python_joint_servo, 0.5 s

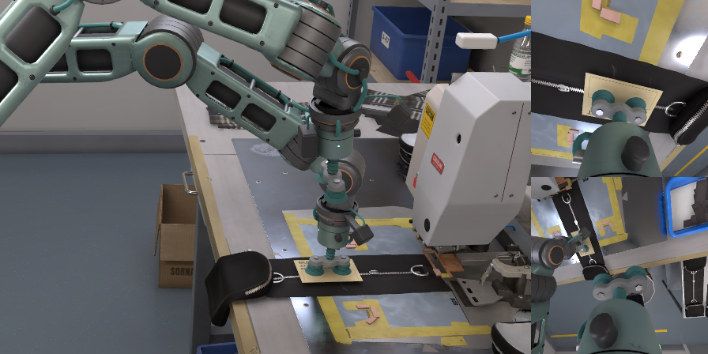R joints 145 -13 -4 83 -30 -52 -149, 612 -116 260, 10 10 -99, -1 -99 -10, 40. L joints 106 -18 1 51 -6 -54 112, 680 59 9, -1 1 -100, -100 1 1, 0. Torso joints 609. Camera 279 -1154 797, 20 88 -44, 98 -18 8
right.servo_j([2.536, -0.228, -0.063, 1.449, -0.515, -0.903, -2.594])
right.gripper.move(0.040)
left.servo_j([1.845, -0.307, 0.011, 0.895, -0.112, -0.946, 1.949])
left.gripper.move(0.000)
torso.move(0.609)

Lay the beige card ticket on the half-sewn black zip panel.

left.servo_j([1.823, -0.311, 0.012, 0.872, -0.102, -0.947, 1.955])
